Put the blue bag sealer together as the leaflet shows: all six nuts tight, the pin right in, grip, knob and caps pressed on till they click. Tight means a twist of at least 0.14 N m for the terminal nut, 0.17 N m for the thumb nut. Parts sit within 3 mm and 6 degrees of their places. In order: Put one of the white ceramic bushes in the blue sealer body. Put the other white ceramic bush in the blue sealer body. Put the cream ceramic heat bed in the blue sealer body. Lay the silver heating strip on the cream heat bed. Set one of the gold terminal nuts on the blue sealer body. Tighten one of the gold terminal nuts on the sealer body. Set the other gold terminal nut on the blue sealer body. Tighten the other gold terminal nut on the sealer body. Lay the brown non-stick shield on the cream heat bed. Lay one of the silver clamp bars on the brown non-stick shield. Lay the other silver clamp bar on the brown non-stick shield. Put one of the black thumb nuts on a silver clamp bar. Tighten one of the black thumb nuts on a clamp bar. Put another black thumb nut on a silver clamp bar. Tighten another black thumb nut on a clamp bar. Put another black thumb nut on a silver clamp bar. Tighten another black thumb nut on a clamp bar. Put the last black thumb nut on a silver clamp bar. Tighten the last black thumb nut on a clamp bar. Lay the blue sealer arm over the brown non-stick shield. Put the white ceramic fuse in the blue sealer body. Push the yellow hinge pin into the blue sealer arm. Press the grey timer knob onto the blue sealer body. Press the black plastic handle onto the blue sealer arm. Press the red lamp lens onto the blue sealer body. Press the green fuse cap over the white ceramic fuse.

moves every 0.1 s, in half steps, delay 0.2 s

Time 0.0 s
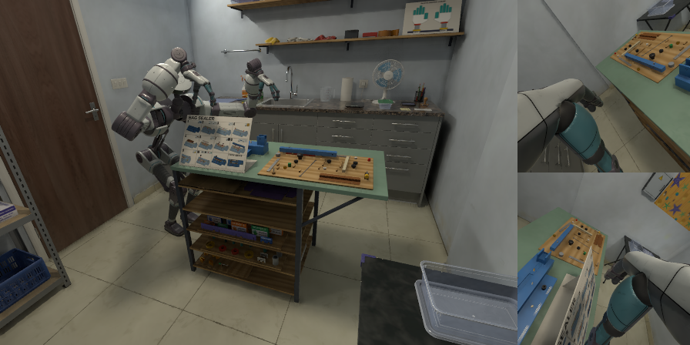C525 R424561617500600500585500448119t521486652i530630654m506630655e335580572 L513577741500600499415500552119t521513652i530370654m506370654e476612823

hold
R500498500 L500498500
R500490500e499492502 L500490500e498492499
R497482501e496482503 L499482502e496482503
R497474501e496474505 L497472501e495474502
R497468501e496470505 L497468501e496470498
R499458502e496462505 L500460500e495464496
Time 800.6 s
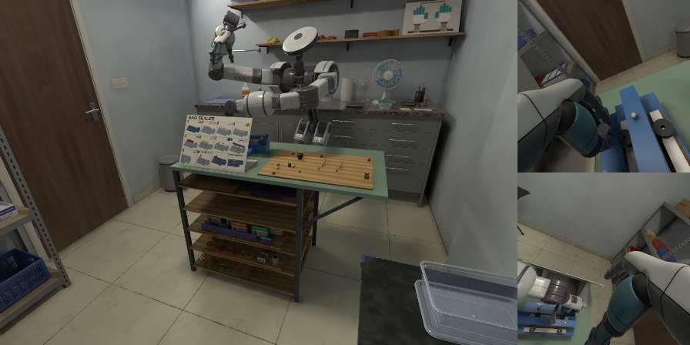C525 R448511679501600500439501421119t521486652i530630654m506630655e419529779 L431629655500600500600500492018t521462653i534424655m509423655e566561622

L500502500
L501504503
L500506504
L499510502
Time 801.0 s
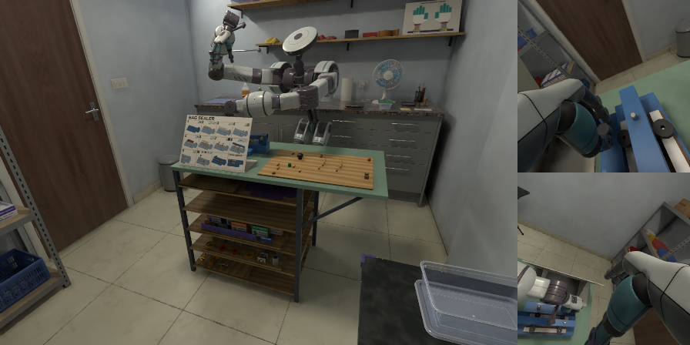C525 R448511680501600500439501421119t521486652i530630654m506630655e419529779 L431629655500600500600500492018t521462653i534424655m509423655e566561622

L500512500
L500512500
L500510500
L500512500
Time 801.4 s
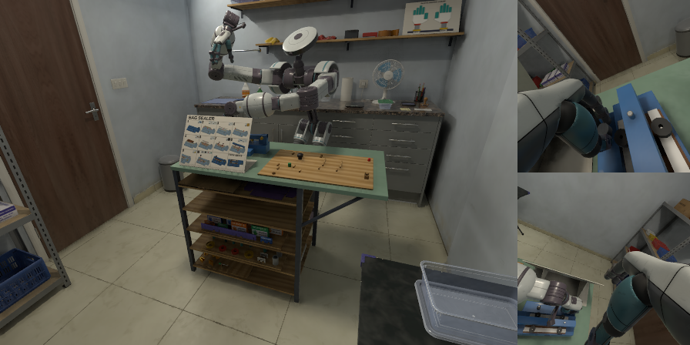C525 R448511680501600500439501421119t521486652i530630654m506630655e419529779 L431631655500600500600500492018t521462653i534424655m509423655e566563622

L500512500
L500512500
L500512500
L500516500
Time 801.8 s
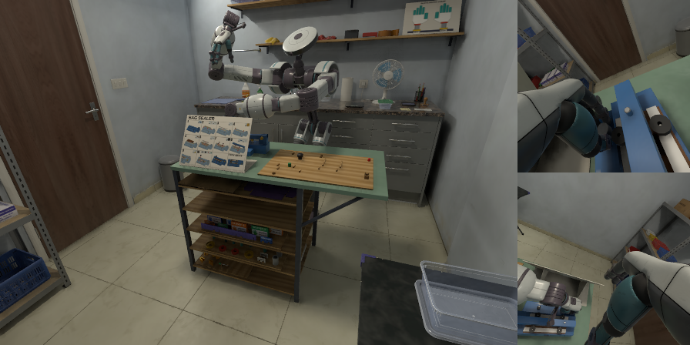C525 R448511680501600500439501421119t521486652i530630654m506630655e419529779 L431633655500600500600500492018t521462653i534425655m509423655e566564622

L498502499
hold
L500502500i498509497m500509496
hold
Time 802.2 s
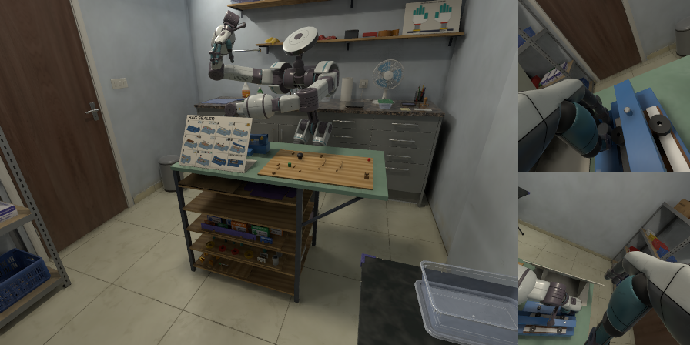C525 R448511680501600500439501421119t521486652i530630654m506630655e419529779 L431633655500600500600500492018t521462653i534425655m508423655e566564623

hold
hold
L500498500
L500494500
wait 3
